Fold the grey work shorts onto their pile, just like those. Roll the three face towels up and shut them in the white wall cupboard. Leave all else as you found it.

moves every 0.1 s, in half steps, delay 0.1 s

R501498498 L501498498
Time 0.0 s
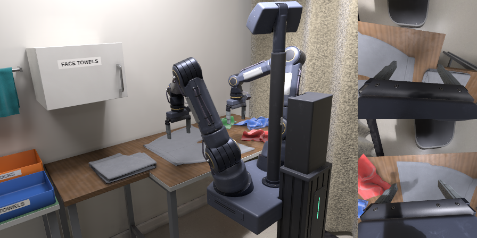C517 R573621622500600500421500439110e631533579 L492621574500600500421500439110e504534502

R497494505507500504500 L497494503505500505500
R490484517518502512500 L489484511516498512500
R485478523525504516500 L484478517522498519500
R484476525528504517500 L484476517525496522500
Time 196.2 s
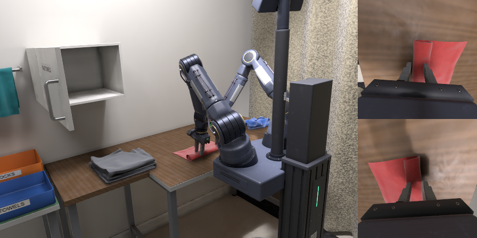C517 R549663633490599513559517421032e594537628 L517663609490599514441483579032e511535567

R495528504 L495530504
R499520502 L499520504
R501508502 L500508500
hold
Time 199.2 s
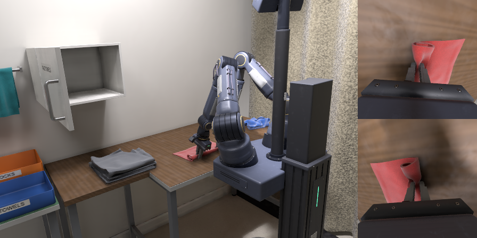C517 R549667633482596523557530423012e582536617 L517668609482595524443470576011e549538579

R501496496489500491497e511500511 L500490494487500491500
R500494494487500491497 L502488493487500489500
R505492495484500488497 L502486493485500490497
R509490494479500483500e560526569 L504486493477500485500
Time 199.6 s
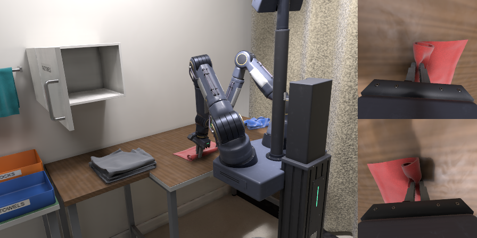C517 R549666633489598515559519421011e589537624 L517666609488598515441481578010e517536571

R508488492473500478497e552532563 L504484493474500480500
R506488490471500479500 L504486491471500479500
R506488490470500479500 L504488493471500479500
R506488492470500479500 L506488492471500479500
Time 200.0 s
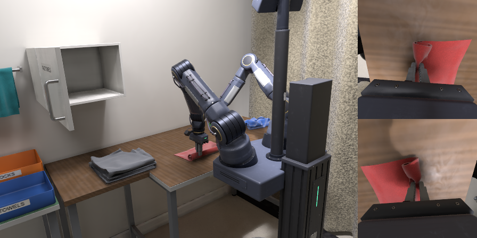C517 R550664631504600496559494420010e597544635 L518663607503600495440505580009e499543565

R505490495472500481500 L505490495471500479500
R503490495472500481500 L503490495471500479500
R501492496471500479500 L501492498471500479500
R501494498471500479500 L501494498473500478500
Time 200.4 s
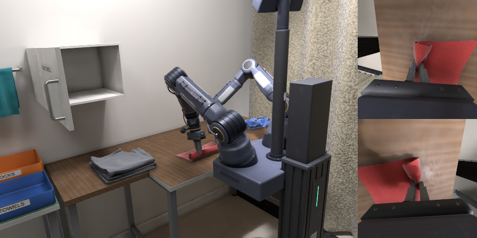C517 R551662631518595476557469424010e597552640 L518661607518595476443530576009e492551567

R501494498472500481500 L501496498473500478500
R500494500472500481500 L502496499471500479500
R499496502471500479500 L498496501471500479500
R497498505471500479500 L497498505472500481500
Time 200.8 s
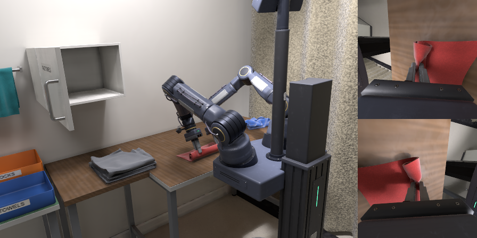C517 R550661631532585457551447432010e593563644 L518661607532585458449553568009e489561571

R495500505473500478500 L493498506472500481500
R494500508474500480500 L494498508472502481500
R492500510474500480500 L492500508471500479500
R491500513474500482500 L491502513474500482500
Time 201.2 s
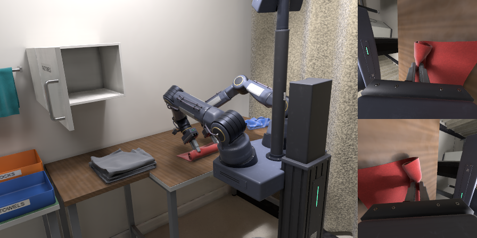C517 R549661633543569442541428444010e585577644 L517660609543570443459572556009e490575578

R490504515479500485500 L489504513479500485500
R490510515487500489500 L488508516487500491500
R488516516497500497500 L486516516495500497500
R488524518507500504500 L486524518506500507500
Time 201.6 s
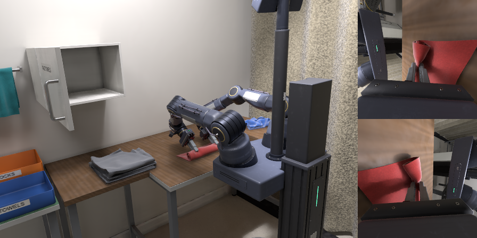C517 R546663637548560435535420452010e579590642 L514662613548560436464580548009e494587583

R492522515513500509500 L491522513511500509500
R496512507 L495512505
L498502501
L500500500502500501500
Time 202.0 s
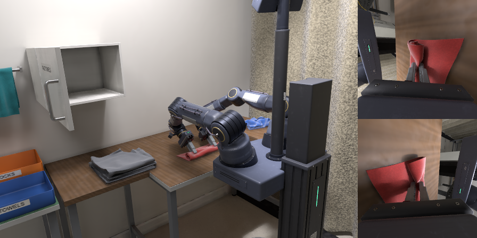C517 R544666639545564438538424448010e578590642 L512666615546565439461576552009e495588583

hold
hold
hold
hold
R505492495502500501512 L504492493500500500513
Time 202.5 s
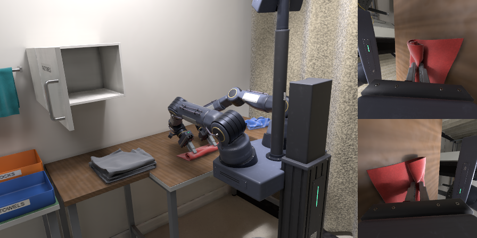C517 R544666639545564438538424448010e578590641 L512666615545566440461575553009e494587583

R506486492505498503500 L506486490
R506488492 L506486492
R501494498502500501500 L502492499
R490496515505500503500 L488494516505500503500
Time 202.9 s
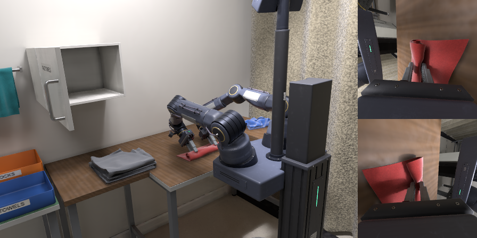C517 R545664638545566440540425447022e580586642 L513663614545566440461575552022e494585582

R477492531510500508500 L477492531510500508500
R480486526516500512500 L480486526516500512500
R489478513521500515500 L489480513521500515500
R497470505524500518500 L497472505524500518500
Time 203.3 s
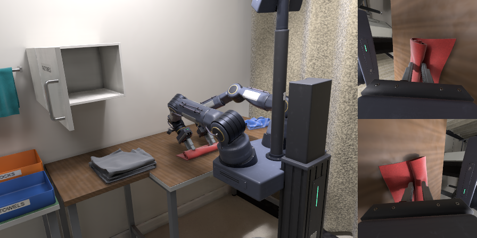C517 R541661643540575447545434440022e580581642 L509661619540575447455567560022e494580581

R497466503526500520514 L499468504526500518514
R497468505526500520500 L497468505526502520500
R497474503526500520500 L497472503526500520500
R500482500526500520500 L500480500526500520500
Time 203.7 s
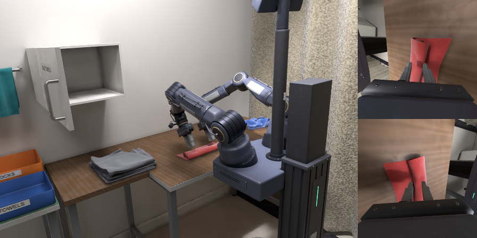C517 R541656644528588462553453429033e588564642 L508655620528588461447548570036e492564575

R503486497526500520500 L501486498528500519500
R508490490526500518500 L506492490528500519500
R510492485526500518500 L512492484526500518500
R517492477528500519500 L517492477526500518500
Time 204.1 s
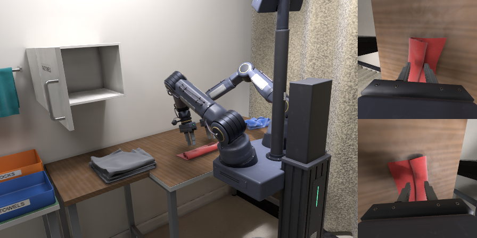C517 R542654643516597480558475423036e595551639 L510654619515597479442526578036e493550568

R522494473526500520500e535444478 L519492472526500520500
R525496468526500520500e532444473 L522494467526500520500
R524496467524500518500e520450468 L525496468524500518500
R515496477515500510500 L517498479515500510500
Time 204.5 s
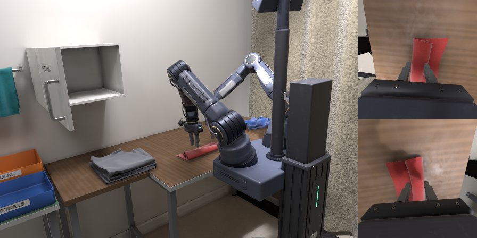C517 R546653637501600498560498420036e601539633 L514653613502600497440503580036e499538561

R506498490
hold
hold
R503512497510502508500 L501514498510502508500
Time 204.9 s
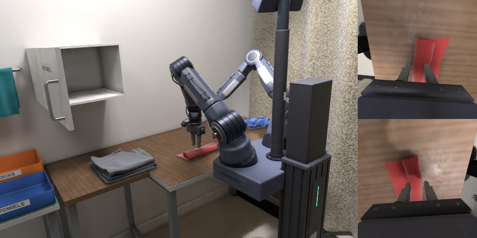C517 R547653636500600501560501420036e601538631 L515653612500600500440500580036e500537560

R505526496518504514500 L500528500521504515500
R505534495521506517500 L500534500523504517500
R501532498519504516500 L501532502520504513500
R499534498513502509500 L501534502513504509500
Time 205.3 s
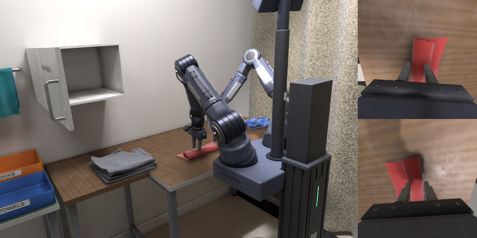C517 R547659635490599514556517419036e595535625 L514659612490599514443483581036e508534565

R498534501 L501536502
R497536505 L497536503
R497532505 L495532504
R499520502 L499520502
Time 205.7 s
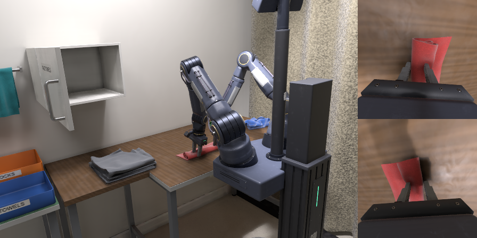C517 R547666636489598516556519419036e588538624 L514666613489598516444481581036e512538571

hold
R500502500 L499502498
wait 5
R501500498500500500496 L499502498500500500496
R501500498503500503500 L499502498503500503500
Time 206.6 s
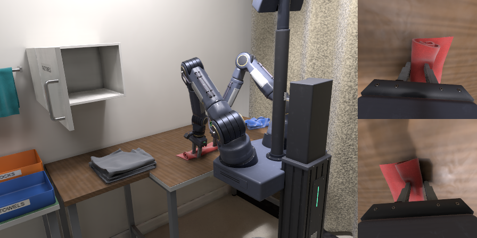C517 R546667636489598516556520420036e587539624 L514667613489598516444480581036e512539571

R502502499508500506500 L501502498508500506500
R502502499510500508500 L501504498510500508500
R501502498512500507500 L501504496513500509496
R503502495512500505496 L501502496510500508500
